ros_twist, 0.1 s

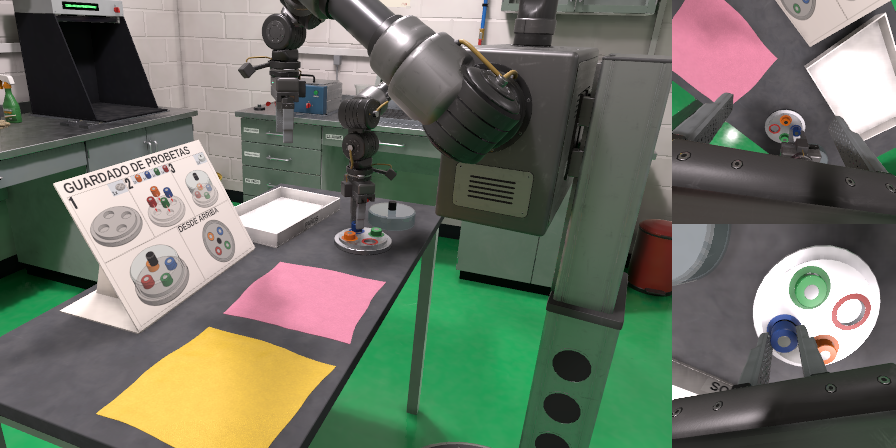R 459 -189 48, 0 0 -100, -76 65 0, 29. L 545 23 311, 1 0 -100, 68 -73 1, 110. Base. Camera -119 960 532, 46 -82 -36, -87 -50 3

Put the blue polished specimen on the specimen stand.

right_twist: {linear: {x: -0.002, y: -0.001, z: -0.031}, angular: {x: 0.00, y: 0.00, z: 0.00}}
right_gripper: {position: 0.019}
left_twist: {linear: {x: 0.000, y: 0.000, z: 0.000}, angular: {x: 0.00, y: 0.00, z: 0.00}}
left_gripper: {position: 0.110}
cmd_vel: {linear: {x: 0.000, y: 0.000}, angular: {z: 0.00}}
